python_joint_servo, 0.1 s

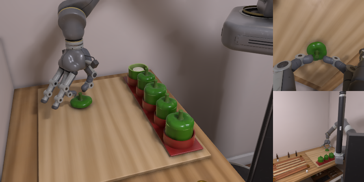R joints -13 61 25 82 -43 49 -40, 616 318 63, 1 4 -100, 26 97 4, 27, tips 0 -27 158, 30 124 157, 0 23 160, -30 125 157. Torso joints 912. Base. Camera 62 1021 569, 36 -79 -50, -91 -41 -1
arm.servo_j([-0.219, 1.060, 0.439, 1.430, -0.755, 0.862, -0.696])
arm.gripper.move(0.027)
arm.move_thumb(0.000, -0.027, 0.158)
arm.move_index(0.030, 0.124, 0.157)
arm.move_middle(0.000, 0.023, 0.160)
arm.move_ring(-0.030, 0.125, 0.157)
torso.move(0.912)
base.move(0.000, 0.000, 0.000)

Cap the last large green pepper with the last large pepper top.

arm.servo_j([-0.225, 1.084, 0.430, 1.422, -0.757, 0.839, -0.685])
arm.gripper.move(0.010)
arm.move_thumb(0.000, -0.018, 0.158)
arm.move_middle(0.000, 0.013, 0.160)
